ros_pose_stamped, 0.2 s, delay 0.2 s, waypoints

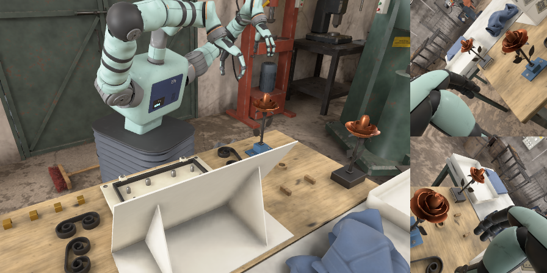R 442 -9 321, 0 0 -100, 100 2 0, 50, tips 13 8 104, 18 70 105, 3 71 106. L 404 320 332, 0 0 -100, -91 42 0, 77, tips 13 6 104, 18 -84 105, 3 -84 105. Base. Camera 891 -830 576, -49 73 -47, 83 56 1
right_pose: {position: {x: 0.4420, y: -0.0089, z: 0.3207}, orientation: {x: -0.700, y: -0.714, z: 0.002, w: 0.001}}
right_gripper: {position: 0.0500}
right_thumb: {thumb_x: 0.0126, thumb_y: 0.0080, thumb_z: 0.1044}
right_index: {index_x: 0.0179, index_y: 0.0704, index_z: 0.1053}
right_middle: {middle_x: 0.0031, middle_y: 0.0708, middle_z: 0.1057}
left_pose: {position: {x: 0.4035, y: 0.3204, z: 0.3318}, orientation: {x: 0.536, y: -0.844, z: 0.000, w: 0.001}}
left_gripper: {position: 0.0771}
left_thumb: {thumb_x: 0.0130, thumb_y: 0.0056, thumb_z: 0.1041}
left_index: {index_x: 0.0179, index_y: -0.0839, index_z: 0.1050}
left_middle: {middle_x: 0.0029, middle_y: -0.0843, middle_z: 0.1050}
base: {forward: 0.0000, left: 0.0000, turn_left: 0.000}

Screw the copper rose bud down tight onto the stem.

finished: true
